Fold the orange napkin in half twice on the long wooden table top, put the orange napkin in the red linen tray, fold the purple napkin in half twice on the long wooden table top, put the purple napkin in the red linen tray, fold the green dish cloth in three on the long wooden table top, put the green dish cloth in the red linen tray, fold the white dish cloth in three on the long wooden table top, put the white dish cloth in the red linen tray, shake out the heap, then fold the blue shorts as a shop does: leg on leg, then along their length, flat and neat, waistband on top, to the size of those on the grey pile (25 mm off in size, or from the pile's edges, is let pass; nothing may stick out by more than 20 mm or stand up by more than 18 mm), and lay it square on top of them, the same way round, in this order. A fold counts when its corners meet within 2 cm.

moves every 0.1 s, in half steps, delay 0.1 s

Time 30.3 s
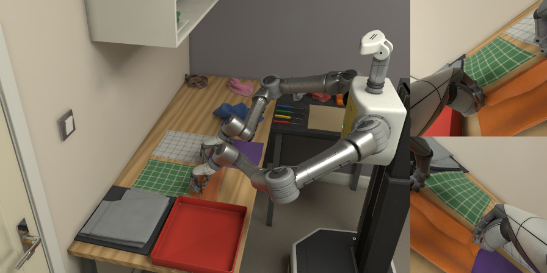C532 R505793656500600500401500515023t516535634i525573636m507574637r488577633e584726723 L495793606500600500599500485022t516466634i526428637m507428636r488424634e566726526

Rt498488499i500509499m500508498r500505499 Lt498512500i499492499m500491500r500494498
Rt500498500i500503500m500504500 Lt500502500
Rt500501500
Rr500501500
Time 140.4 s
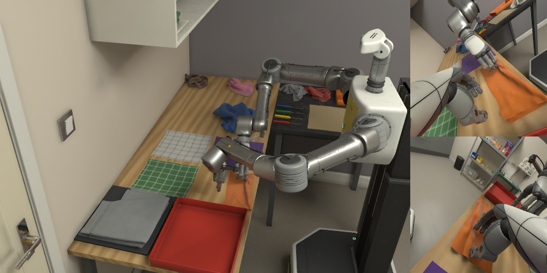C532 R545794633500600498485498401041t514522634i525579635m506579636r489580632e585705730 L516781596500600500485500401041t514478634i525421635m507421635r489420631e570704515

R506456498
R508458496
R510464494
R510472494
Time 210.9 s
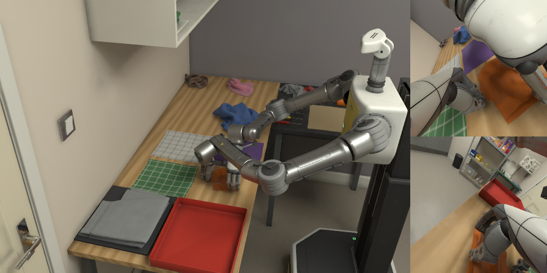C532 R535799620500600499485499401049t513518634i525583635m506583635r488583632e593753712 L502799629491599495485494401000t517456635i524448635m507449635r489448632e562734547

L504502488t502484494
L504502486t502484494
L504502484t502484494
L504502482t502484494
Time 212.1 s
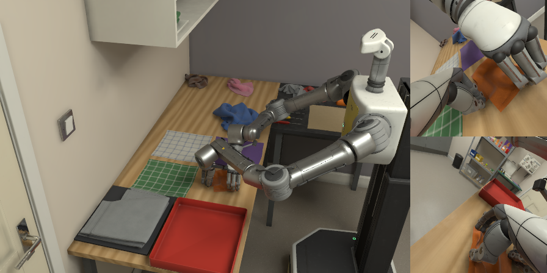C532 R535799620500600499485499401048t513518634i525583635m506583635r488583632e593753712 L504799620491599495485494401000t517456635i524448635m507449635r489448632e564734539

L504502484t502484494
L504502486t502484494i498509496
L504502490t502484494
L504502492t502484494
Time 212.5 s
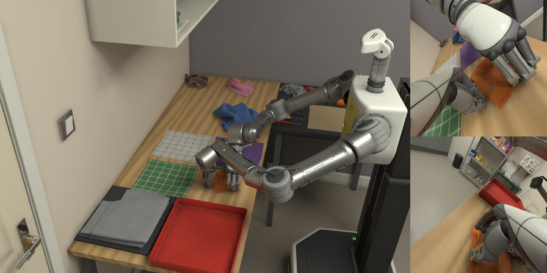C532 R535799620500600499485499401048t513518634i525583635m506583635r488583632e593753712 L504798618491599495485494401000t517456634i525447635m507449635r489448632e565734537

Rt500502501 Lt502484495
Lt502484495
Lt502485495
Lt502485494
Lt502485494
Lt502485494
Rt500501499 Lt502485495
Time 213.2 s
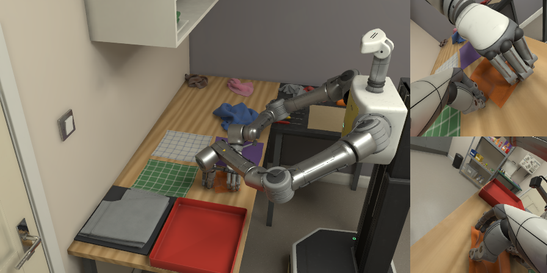C532 R535799620500600499485499401048t513519634i525583635m506583635r488583632e593753712 L504798617491599495485494401000t518455635i525447635m507449635r489448632e565734537

Lt502485495
Lt502485495
Lt502485494
Lt502485494
Lt502485494
Lt502485495
Lt502485495
Lt502485495
Lt502485494
Rt500502500 Lt502485494
Lt502485494
Lt502485495
Lt502485495
Lt502485495
Lt502485494
Lt502485494
Lt502485494
Lt502485495
Lt502485495
Lt502485495
Lt502485494
Lt502485494
R502500500 L502500500t502485494
R502492500 L502492500t502485495
R502482502 L502482500t501485495
R502466502 L502466500500500500500t501485495
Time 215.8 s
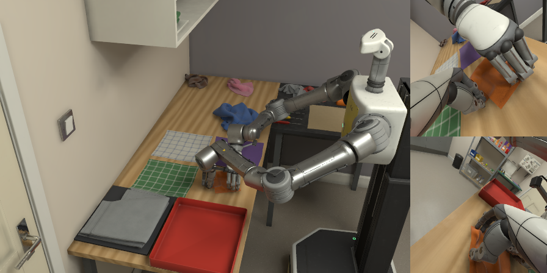C532 R535797620500600499485499401047t514520634i525583635m506583635r488583632e592752713 L504797617491599495485493401000t518455635i525447635m507449635r489448632e565733536

R504456502t500499500 L502456498502500496500t502485494
R504450506 L500448496506500492500t501485494
R502446508 L496446494508500492500t501485494
R500448510t500499500 L494450492506500492500t500498500i499500500m500497500r500496500
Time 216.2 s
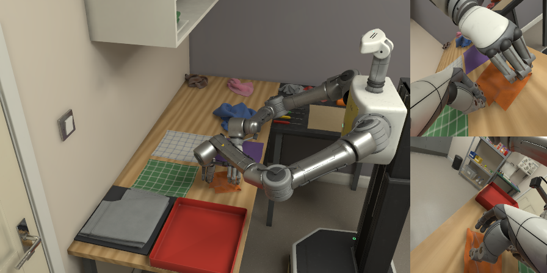C532 R535787621500600498485498401048t513519634i525583635m506583635r488583632e591748715 L504787616495600498485498401000t518455634i525447635m507449635r489448632e564729535

R502456512 L494456490504500492500t500500499i500499500m500496500e490478508
R502464512 L494466492504500492500i500499500e492478508
R502474508 L496474494504500494500t500498499i500501499m500499500r500499500
L500486498t501496499i499502499m500501500
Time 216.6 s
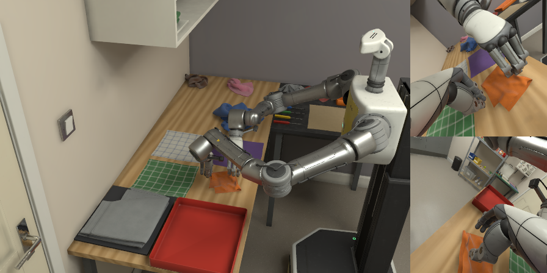C532 R535780623500600498485498401048t513519634i525583635m506583635r488583632e589744717 L502780614500600502485502401000t517456634i526445636m507445635r489444632e563725535

R502496502 Lt501495499
Li499503499
Lm500501499
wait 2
R504498502
L502498504
Li499503499
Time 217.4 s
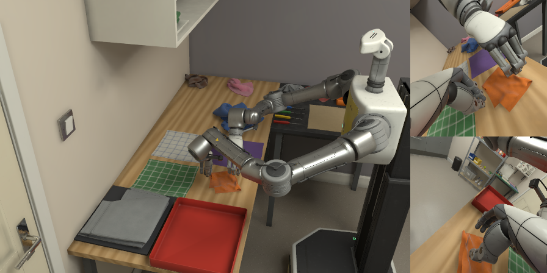C532 R535779623500600498485498401048t513519634i525583635m506583635r488583632e589744717 L502779614501600502485502401000t518455634i525444636m507446635r489445632e563725535

L504498502
hold
Rr500499500 Lt501497499
R502502500500498500500t501504500i500497500m500497500r500496500 L506500500500498500500t500499499i500500499m500498500r500498500
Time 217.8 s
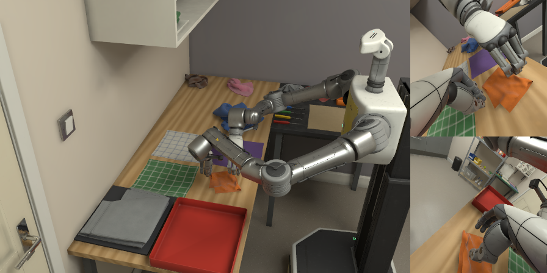C532 R535779623500600498485498401048t513519634i525583635m506583635r488583632e589744717 L502779615501600502485502401000t518455634i525444636m507446635r489445632e563725535

R500506498500496500500i500496500m500496500 L512504500500494500500t499508500i501491501m500490501r500490500
R498512494500492500500i500496500m500496500 L522510500500492500500t497517500i501483500m500483501r500486500
R498518490500486502500t500504500m500499500 L530516500502488500500t497518500i500482500m500485500r500484500
R498524488500484502500t500500501m500499500 L532520500502484500500t498512500m500489500
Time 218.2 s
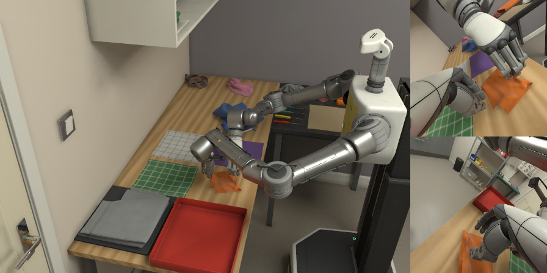C532 R534782622500600499489499401040t514522634i525579635m506579635r488579632e589745715 L505781615501600502489502401017t516466634i526433636m507433636r489433631e565727531

R498526488500482500500t500502500i500499500 L532524500502482500500i499496500m500494500r500494500
R498528490500482500500t500508499i500495500m500497500 L530528502502482502500t500501500
R498528492498480500500t500500499i500500501m500499500 L526530502504482500500
R500530496500480500500t500498500i500501500 L520530500504482500500
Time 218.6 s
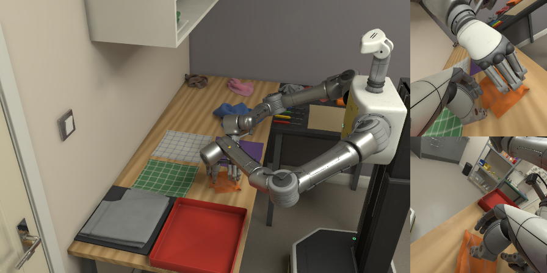C532 R534788620500600498503498400033t515527634i525576635m506577635r488579632e587745710 L511787615500600503502503400032t515474634i525425636m507425636r489425632e570731524

R502530498500482500500m500501500 L514530500502482500500
R502528498500488500500 L510532500502486500500
R502526502 L506530502
R502522502 L504526502500498502500
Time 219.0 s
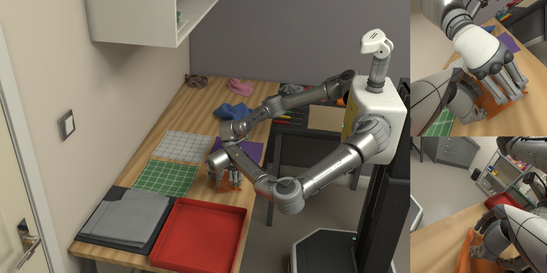C532 R533794619500600498514498401038t514524634i525578635m506578635r488579632e587747707 L513794614500600505514505401032t515474634i525426636m507425636r489425632e572736522

R502516502 L502518502
R502508500 L502510500
hold
hold
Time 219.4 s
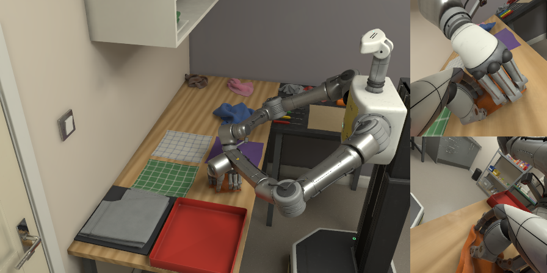C532 R533798619501600498514498401038t514524634i525578635m506578635r488579632e588748707 L513798614500600505514505401032t515474634i525426636m507425636r489425632e573737522

hold
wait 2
R502502504 L502502504
R502506506 L502504504
R502508508 L502506504
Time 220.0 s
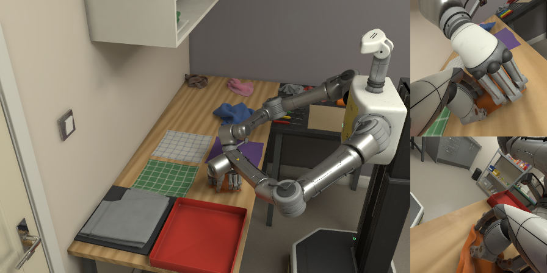C532 R533798619500600498514498401038t514524634i525578635m506578635r488579632e588748707 L513798615499600505514505401032t515474634i525426636m507425635r489425632e573737523

R502506506 L502506504
R502506504
R502506504t499497500 L502508502
hold
Rt499496501 Lt500499501
Rt500498501i500499500m500499500r500498500 Li500502500m500502500r500502500
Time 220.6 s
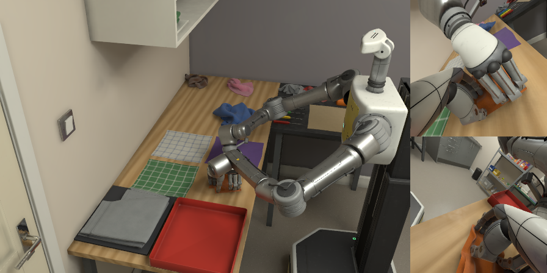C532 R533798620500600499514499401037t514525634i525578635m506578635r488579632e588748707 L513798615499600505514505401032t515474634i525426636m507425635r489425632e573738523

Rt500502501i500496500m500496500r500494500 Lt501496501i500506500m500505500r500506500
L502508502t501494500m500505500
Rt500503500i500496500m500496500r500494500 Lt501493500i500506500m500505500r500506500
Rt501504500i500496500m500496500r500494500 Lt501493500i500506500m500505500r500506500
Ri500496500m500496500r500494500 Lt501494500i500506500m500505500r500506500
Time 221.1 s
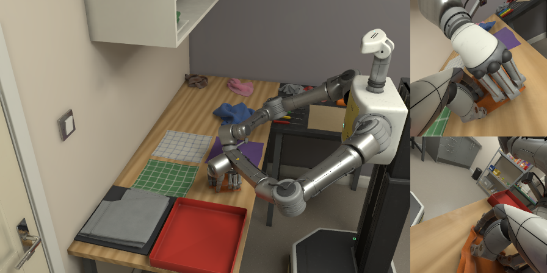C532 R533798620500600499514499401030t515527634i525574635m506574635r489572632e588748707 L513798615499600505514505401022t515470635i525432636m507431635r489432632e573737523

Ri500496500m500496500r500494500 Lt501493500i500507500m500505500r500506500
Rt501504500i500496500m500496500r500494500 Lt501493500i500507500m500505500r500506500
Ri500496500m500496500r500494500 Lt501493500i500507500m500505500r500506500
Rt501505500i500495500m500495500r500494500 Lt501492499i500508499m500506500r500506500
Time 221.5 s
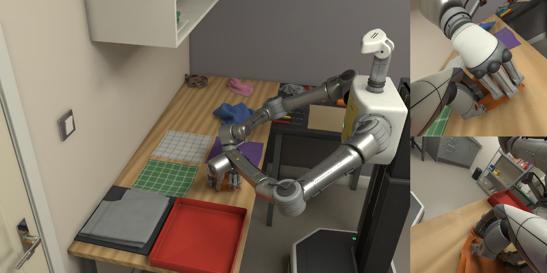C532 R533798620500600499514499401024t515529634i525569635m506568635r489564632e588748707 L513798615499600505514505401010t516465635i525440636m507437636r489440632e573737523

Rt501505500i500495500m500495500r500494500 Lt501496499i500508499m500506500r500506500
Rt501506500i500495500m500495500r500494499 Li499507498m500506500r500506499
Rt501506500i500495500m500495500r500494499 Lm500506499
Rt500502500i500495500m500495500r500494500 Lm500506500
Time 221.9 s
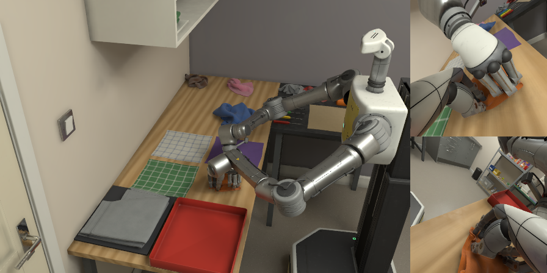C532 R533798620500600499514499401016t515532635i525563636m506563635r488557632e588748707 L513798615499600505514505401002t516463635i525447635m507444636r489447631e573738523

Ri500494500m500495500r500495500 Lt501490497i499505498m500502499r500501500
Rt500501499i500494499m500494499 Lt502479493i497511496m499504497
Ri500493499m500494499 Lt504468488i495515493m499507496
R502508504500500500500i500494499m500494499 Lt504467486i495517492
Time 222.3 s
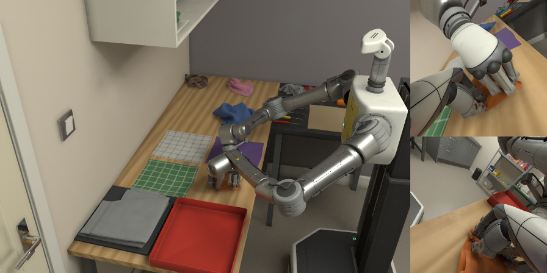C532 R533798620500600498514498401011t515531635i525558636m506559636r488553632e588748707 L513798615499600505514505401000t516462635i526447635m507445635r489449631e573738523

R502508504i500495499m500499499 Lt504468487i493517492m499508496
Rt501508499i499497499m500498499 Lt504469487
Rt502519495i497493497m500496498 Lt504470487
Rt503529490i496487494m499493497 Lt504470487
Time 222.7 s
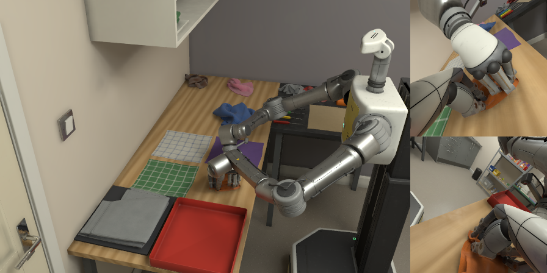C532 R533798620499600498514498401007t516532634i525554635m507557635r488552632e588748707 L513798615499600505514505401000t517460635i528446636m506446635r489449631e573738523

Rt503530489i496484493m499492497 Lt504470487
Rt503527489m499493497 Lt504470487
Rt503526490m500493497 Lt504470487
Rt503526489i496484493m500492497 Lt504470487
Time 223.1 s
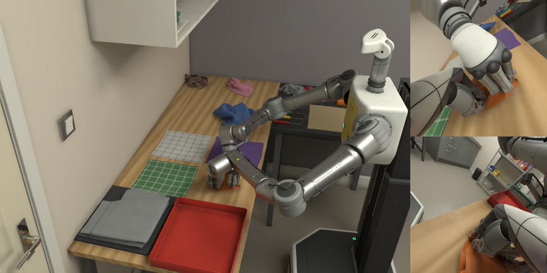C532 R533798620500600498514498401000t517539634i525554635m506554635r488552632e588748707 L513798615499600505514505401000t517460635i528446636m506446635r489449631e573738523

Rt503527489 Lt504470487
Rt503527489i495483493 Lt504470487
Rt503528489m499491496 Lt504470487
Rt503528489 Lt504470487
Rt503529488 Lt504470487
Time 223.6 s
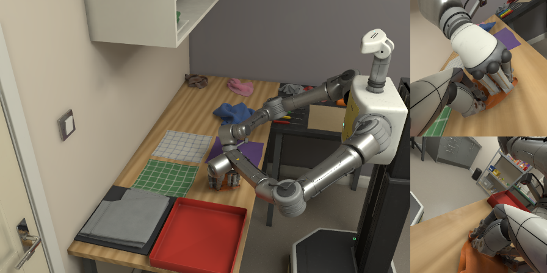C532 R533798620499600498514498401000t516537634i526552635m506554635r488552632e588748707 L513798615499600505514505401000t517460635i528446636m506446635r489449631e573738523

Rt503529488m500491496 Lt504470487
Rt503529488 Lt504470487
Rt503529488 Lt504470487
Rt503530488i494485493 Lt504470487
Rt503530488 Lt504470487
Rt503530488 Lt504470487
Rt503529488 Lt504470487
Rt503529488 Lt504470487
Rt503529488 L502506500t504470487
R504502504t503529488 L502500500t504470487
R504494506t503529488 L502494502t504470487
R504484506t503529488m499490495 L500482504t504470487
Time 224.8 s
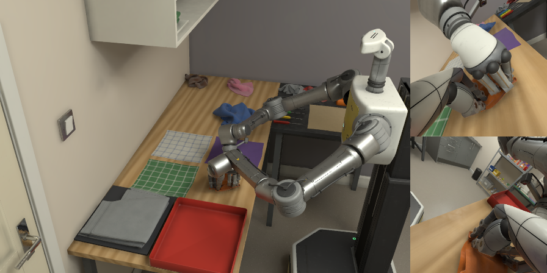C532 R533798620500600498514498401000t517538634i526552635m507554636r488552632e588748707 L513798615500600505514505401000t517460635i528446636m506446635r489449631e573737523

R502474508t503529488 L500472506t504470487
R502466510t503529488 L502466508t504470487
R502464514t503529488 L502466512t503471487
R500466518t503529488 L498464518t503471487i492517492
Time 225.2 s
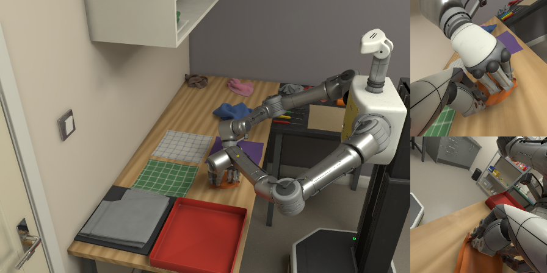C532 R533792622500600499514499401000t517539634i526552635m508554636r488552632e587745710 L513792617500600506514506401000t517459634i528447636m505446635r489449631e572735523

R498468522t503529488 L496468522t503471487e484482518
R498472526t503529488 L498472524t503471487
R500476526t503529488 L498476524t503471487
R500482520t503529488 L498482522t503471487
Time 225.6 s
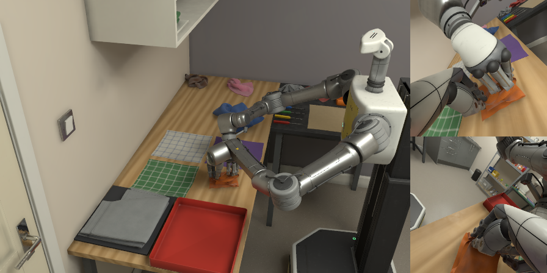C532 R532786627500600498514498401000t517539634i526552635m508554636r488552632e587742713 L512786622500600505514505401000t517459634i528446636m505447635r489449631e569732526

R500486516t503529488 L498486516t503471487
Rt503529488 L500492508t503471487
R502498504t503529488 Lt503471487
Rt503529488 Lt503471487
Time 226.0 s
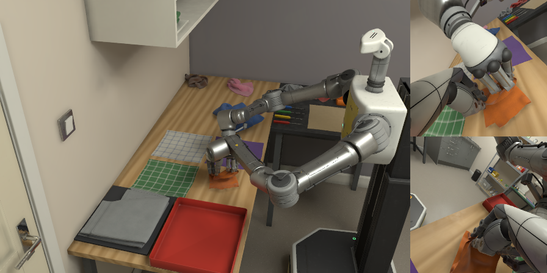C532 R532784629500600498514498401000t517539634i526552635m508554636r488552632e587742715 L512784624500600505514505401000t517459634i528446636m505447635r489449631e568731527

Rt503529488 Lt503471487
Rt503529488 Lt503471487
Rt503529488 Lt503471487
R502496502t503529488 L502496502t503471487
R502488506500502500500t503529488 L502488508t503471487
R502478512500504500500t503529488 L500478516500504500500t503471487
R504466516500506500500t503529488 L500468524498506500500t503471487
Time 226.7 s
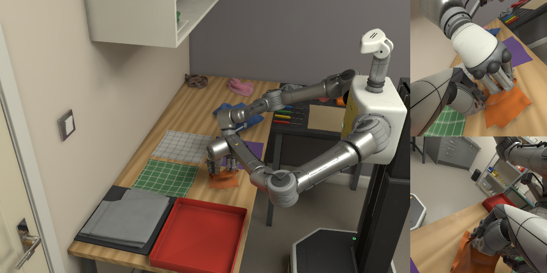C532 R532782630500600498513498401000t517539634i526552635m508554636r488552632e587741716 L512782625500600505513505401000t517459634i528446636m505447635r489449631e567730529

R502458520500506500500t503529488 L500458530498506500500t503471487
R502452524500508500500t503529488 L500452534498508500500t503471487
R502448524500510500500t503529488 L498450536498510500500t503471487
R502448528500510500500t503529488 L498448536498510500500t503471487
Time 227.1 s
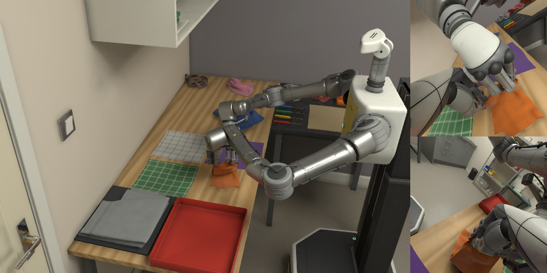C532 R532773634500600499507499400000t517539634i526552635m508554636r488552632e588737721 L511773632500600504508504400000t517459634i528446636m505447635r489449631e563725535

R502448528500508500500t503529488 L500446538498508500500t503471487
R502448528500508500500t503529488 L500446538498508500500t503471487
R502448526500510498500t503529488 L500448538498510500500t503471487
R500448526500510498500t503529488 L500448536500510500500t503471487
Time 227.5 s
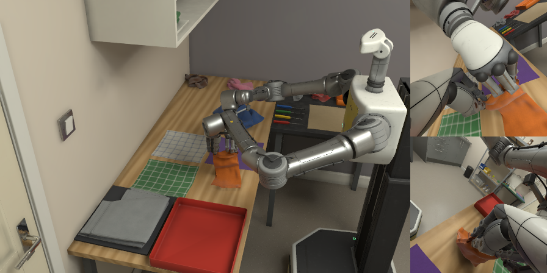C532 R531762640500600498500498400000t517539634i526552635m508554636r488552632e588732726 L510762640501600502501502400000t517459634i528446636m505447635r489449631e559719543

R500450528500510500500t503529488 L500448538500510500500t503471487
R502450530500510500500t503529488e502470524 L500448536500510500500t503471487e484464546
R502448528500510500500t503529488 L502448536498510502500t503471487
R502448528500510500500t503529488 L502446536498510502500t503471487
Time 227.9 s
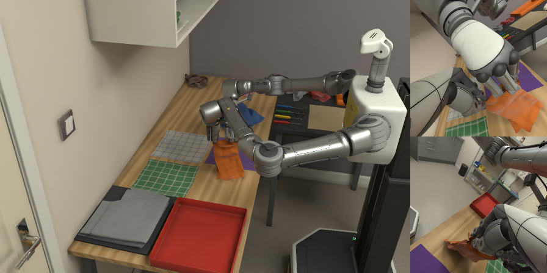C532 R531751646499600498492498400000t517539634i527552635m508554636r488552632e589726732 L510752648501600502493502400000t517459634i528446636m505447635r489449631e556712551

R502452528500508500500t503529488 L500450536500510500500t503471487
R502454526500508500500t503529488 L500454534500508500500t503471487
R500460524500508498500t503529488 L502460528500508500500t503471487
R502470518500506498500t503529488 L502466520t503471487
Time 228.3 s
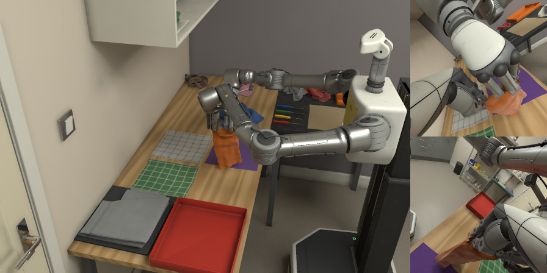C532 R531742652499600498486498401000t517539634i527552635m508554636r488552632e590721736 L510742655501600502487502401000t517459634i528446636m505447635r489449631e555706560

R502480512500504500500t503529488 L502478512500504500500t503471487
R502488504t503529488 L502488506t503471487
Rt503529488 Lt503471487
Rt503529488 L502498498t503471487
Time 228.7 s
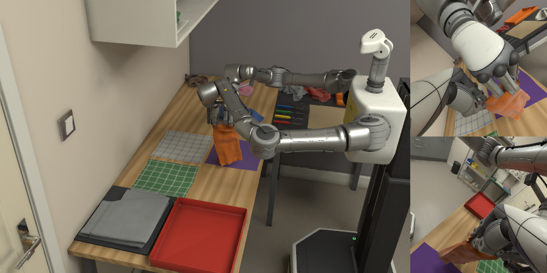C532 R531739654499600498485498401000t517539634i527552635m508554636r488552632e591719737 L510739657501600502485502401000t517459634i528446636m505447635r489449631e554705563

Rt503529488 Lt503471487
Rt503529488 Lt503471487
Rt503529488 Lt503471487
R504498496t503529488 L502498496t503471487
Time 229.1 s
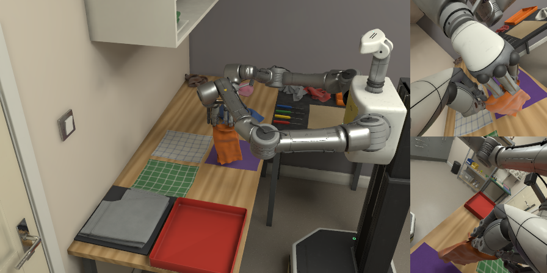C532 R531739654499600498485498401000t517539634i527552635m508554636r488552632e591719737 L510739657501600502485502401000t517459634i528446636m505447635r489449631e554705563

Rt503529488 Lt503471487
Rt503529488 Lt503471487
Rt503529488 Lt503471487
Rt503529488 Lt503471487
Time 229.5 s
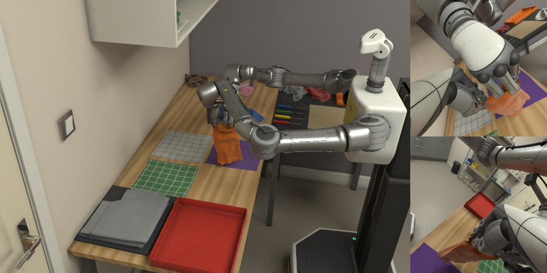C532 R531739653499600498485498401000t517539634i527552635m508554636r488552632e591719737 L510739656501600502485502401000t517459634i528446636m505447635r489449631e554705562

Rt503529488 Lt503471487
Rt503529488 Lt503471487
Rt503529488 Lt503471487
Rt503529488 Lt503471487
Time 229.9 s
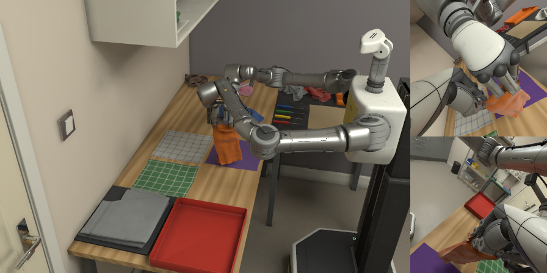C532 R531739653499600498485498401000t517539634i527552635m508554636r488552632e591719737 L510739656501600502485502401000t517459634i528446636m505447635r489449631e554705562

Rt503529488 Lt503471487
Rt503529488 Lt503471487
Rt503529488 Lt503471487
R502506498t503529488m498489495 L502506498t503471487
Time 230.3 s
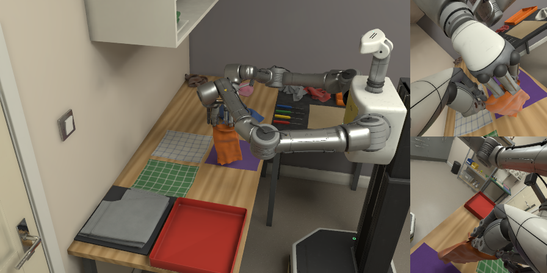C532 R531739653499600498485498401000t517539634i527552635m508554636r488552632e591719737 L510739656501600502485502401000t517459634i528446636m505447635r489449631e554705562

R502518498t503529488 L502518498t503471487
R502530496t503529488 L502530496t503471487
R502540494t503529488 L500538494t503471487
R502544484t503529488 L500542484t503471487
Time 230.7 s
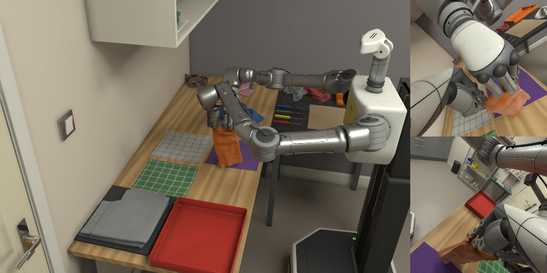C532 R531745653500600498485498401000t517539634i527552635m507553636r488552632e591723736 L510745656501600502485502401000t517459634i528446636m505447635r489449631e555708562

R500542472t503529488 L498542472t503471487
R498540458t503529488 L496540456t503471487
R496538448t503529488 L494538446t503471487e506518466
R494538444t503529488 L494536444t503471487
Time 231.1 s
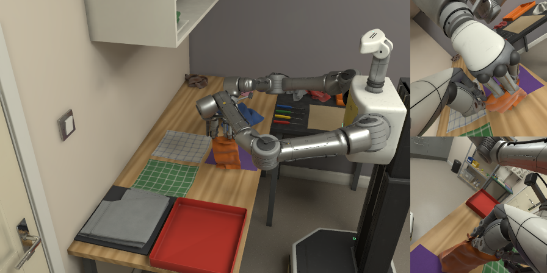C532 R530754645500600498485498401000t517539634i527552635m507552636r488552632e590728731 L509755648501600502485502401000t517459634i528446636m505447635r489449631e556714555

R494538448t503529488 L494536448t503471487
R496540452t503529488 L496540452t503471487
R498540454t503529488 L496540454t503471487
R498540454t503529488 L496540456t503471487
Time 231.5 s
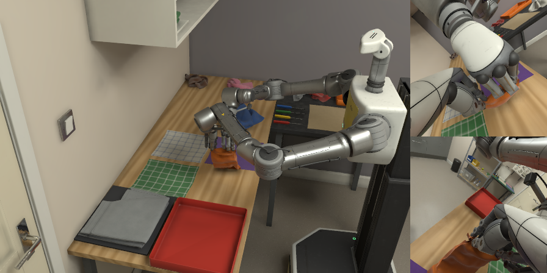C532 R528763634500600498485498401000t517540634i527553635m507552636r488552632e587732723 L507763638501600502485502401000t517459634i528446636m505447635r489449631e558719547

R496542456t503529488 L496540456t503471487
R496542456t503529488 L496542456t503471487
R496544456t503529488 L496542456t503471487
R496542456t503529488 L494540456t503471487
